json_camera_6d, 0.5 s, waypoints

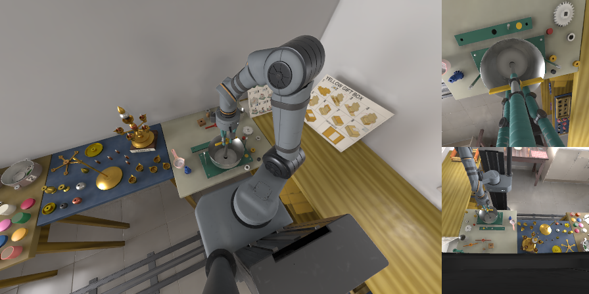R 29 -35 756, 0 52 85, 61 -68 41, 27. Base. Head -22 58. Camera 822, 0 -53 -85
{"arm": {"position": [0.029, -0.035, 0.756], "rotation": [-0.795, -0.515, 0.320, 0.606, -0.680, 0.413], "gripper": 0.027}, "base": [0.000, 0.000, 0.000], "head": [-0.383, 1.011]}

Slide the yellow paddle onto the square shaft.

{"arm": {"position": [0.029, -0.023, 0.773], "rotation": [-0.795, -0.515, 0.319, 0.606, -0.679, 0.414], "gripper": 0.019}, "base": [0.000, 0.000, 0.000], "head": [-0.381, 1.008]}
